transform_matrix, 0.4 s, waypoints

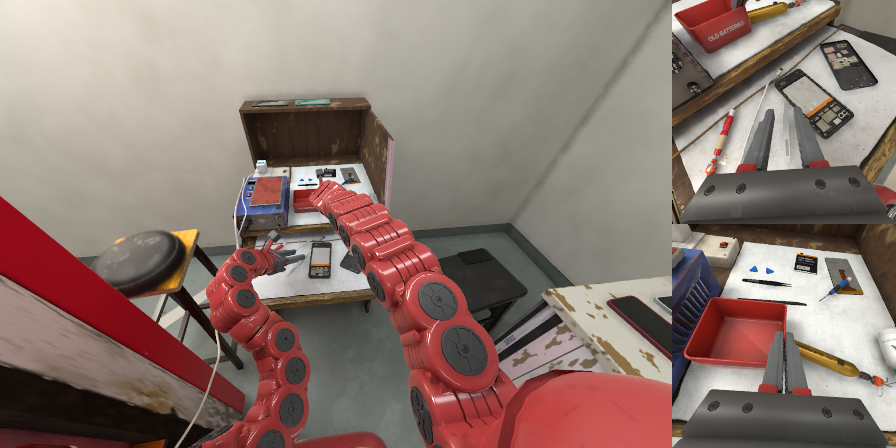R 913 -37 94, 80 0 -61, 0 -100 0, 2. L 660 66 52, 61 -51 -60, -64 -77 0, 28. Camera 167 -9 634, 73 -8 -68, -11 -99 0
right matrix: 0.606 -0.003 0.796 0.913 -0.001 -1.000 -0.003 -0.037 0.796 0.001 -0.606 0.094; gripper: 0.002
left matrix: 0.462 -0.644 0.610 0.660 -0.388 -0.765 -0.513 0.066 0.798 0.000 -0.603 0.052; gripper: 0.028

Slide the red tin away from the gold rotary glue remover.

right matrix: 0.605 -0.003 0.796 0.912 -0.001 -1.000 -0.003 -0.037 0.796 0.001 -0.605 0.093; gripper: 0.004
left matrix: 0.462 -0.644 0.610 0.660 -0.388 -0.765 -0.514 0.066 0.798 0.000 -0.603 0.052
